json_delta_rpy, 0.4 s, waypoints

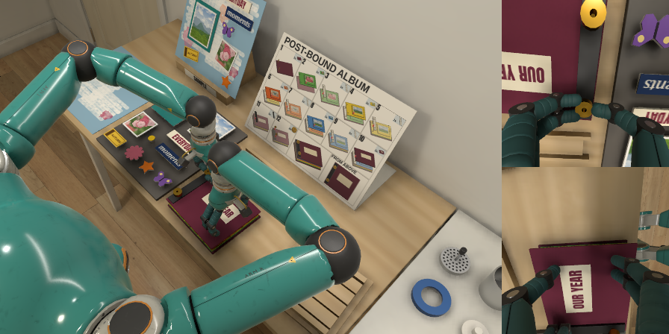R 427 -78 48, -1 1 -100, -99 12 1, 74, tips 0 -46 145, 12 45 147, -12 46 147. L 496 61 38, 0 0 -100, 8 100 0, 12, tips 0 16 128, 12 -13 130, -12 -13 130. Base. Camera 45 -484 963, 46 41 -79, 66 -75 1

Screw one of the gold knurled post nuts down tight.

{"right": {"position": {"x": 1.3, "y": -1.5, "z": -8.0}, "rotation": {"roll": -0.3, "pitch": -0.8, "yaw": 0.0}, "grip": 0.58, "thumb": {"thumb_x": 0.0, "thumb_y": 0.6, "thumb_z": 0.2}, "index": {"index_x": 0.0, "index_y": -2.8, "index_z": 0.9}, "middle": {"middle_x": 0.0, "middle_y": -1.0, "middle_z": 0.0}}, "left": {"position": {"x": 0.7, "y": -0.8, "z": 0.5}, "grip": 0.00, "thumb": {"thumb_x": 0.0, "thumb_y": -5.8, "thumb_z": -3.0}, "index": {"index_x": 0.0, "index_y": 6.8, "index_z": -2.9}, "middle": {"middle_x": 0.0, "middle_y": 5.8, "middle_z": -3.0}}, "base": {"forward": 0.6, "left": 1.0, "turn_left": 0.0}}
